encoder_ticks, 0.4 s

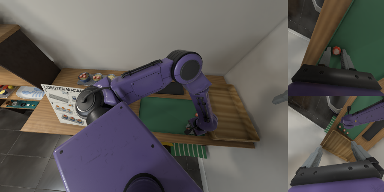R joints 152 30 50 92 -4 -111 79, 468 -160 1278, 0 0 -100, 0 100 0, 94. L joints 109 -17 37 87 -41 -44 61, 412 -59 840, 0 0 -100, 43 90 0, 33. Torso joints 819. Base. Head 49 60. Camera 94 50 1518, 33 37 -87, 75 -66 0
3778,2395,2621,3093,2000,783,2945,94,3294,1855,2467,3034,1576,1547,2744,33,819,0,0,2048,2602,2732

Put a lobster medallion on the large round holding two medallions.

3778,2395,2621,3092,2000,783,2945,94,3297,1854,2465,3039,1569,1558,2746,18,819,0,0,2048,2600,2732
